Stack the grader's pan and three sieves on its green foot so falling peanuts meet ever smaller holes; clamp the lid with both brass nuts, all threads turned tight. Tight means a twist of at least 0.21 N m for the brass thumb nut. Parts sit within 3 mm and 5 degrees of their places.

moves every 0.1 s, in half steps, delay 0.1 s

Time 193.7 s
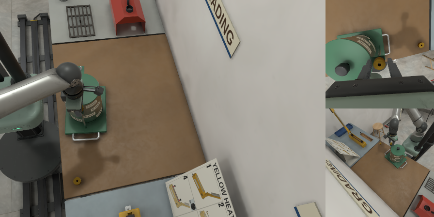C562 R450739367500600500516500401041e378671313

R500502500500384500500
R500502500500384500500
R501500502500384500500e529558479
R500500500498384501500
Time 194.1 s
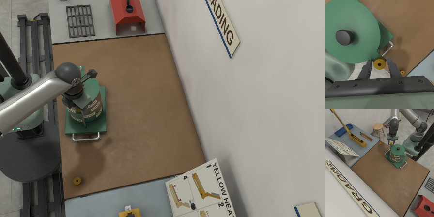C562 R450739367500600500587500450041e383684306

R499502498498384501500e529556486
R500500500500384500500e516532492
R502500499501384502500e508516497
R498500501498384501500e503502501
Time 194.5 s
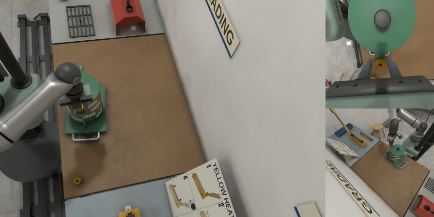C562 R450739367500600500593500537041e388695303

R501502502500384500500e502502499
R500500500500384500500e502502499
R500500500500386500500e496492501
R500500500500398500500
